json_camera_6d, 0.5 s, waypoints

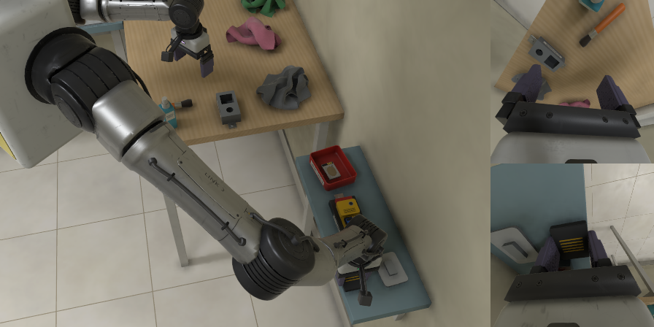R 247 258 1202, 2 61 79, -98 18 -11, 49. L -142 -277 1409, 2 61 79, -75 -52 41, 94. Base. Camera 1133, -2 -61 -79
{"right": {"position": [0.247, 0.258, 1.202], "rotation": [0.210, 0.774, -0.598, -0.978, 0.178, -0.113], "gripper": 0.049}, "left": {"position": [-0.142, -0.277, 1.409], "rotation": [-0.662, 0.601, -0.449, -0.750, -0.517, 0.413], "gripper": 0.094}, "base": [0.000, 0.000, 0.000]}

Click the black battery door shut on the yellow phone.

{"right": {"position": [0.254, 0.204, 1.178], "rotation": [0.209, 0.756, -0.620, -0.978, 0.175, -0.116], "gripper": 0.039}, "left": {"position": [-0.142, -0.277, 1.409], "rotation": [-0.662, 0.601, -0.449, -0.750, -0.517, 0.413], "gripper": 0.094}, "base": [0.000, 0.000, 0.000]}
